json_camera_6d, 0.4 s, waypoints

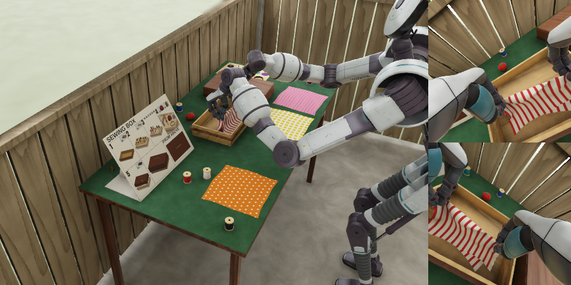R 133 -218 2138, 16 84 51, -88 -11 46, 0, tips 26 55 152, 30 73 153, 10 62 155. L 27 -135 1994, 16 85 51, 88 11 -46, 0, tips 19 -45 152, 30 -54 152, 10 -59 154. Base. Camera 1158, 1 -81 -58
{"right": {"position": [0.133, -0.218, 2.138], "rotation": [-0.448, 0.526, -0.723, -0.879, -0.111, 0.465], "gripper": 0.000, "thumb": [0.026, 0.055, 0.152], "index": [0.030, 0.073, 0.153], "middle": [0.010, 0.062, 0.155]}, "left": {"position": [0.027, -0.135, 1.994], "rotation": [0.444, -0.521, 0.729, 0.882, 0.110, -0.458], "gripper": 0.000, "thumb": [0.019, -0.045, 0.152], "index": [0.030, -0.054, 0.152], "middle": [0.010, -0.059, 0.154]}, "base": [0.000, 0.000, 0.000]}

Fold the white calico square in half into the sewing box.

{"right": {"position": [0.120, -0.209, 2.153], "rotation": [-0.448, 0.524, -0.724, -0.869, -0.065, 0.490], "gripper": 0.000, "thumb": [0.027, 0.088, 0.135], "index": [0.029, 0.056, 0.146], "middle": [0.007, 0.048, 0.147]}, "left": {"position": [0.009, -0.123, 2.017], "rotation": [0.446, -0.519, 0.729, 0.872, 0.068, -0.484], "gripper": 0.000, "thumb": [0.026, -0.077, 0.138], "index": [0.028, -0.036, 0.142], "middle": [0.007, -0.049, 0.148]}, "base": [0.000, 0.000, -0.001]}
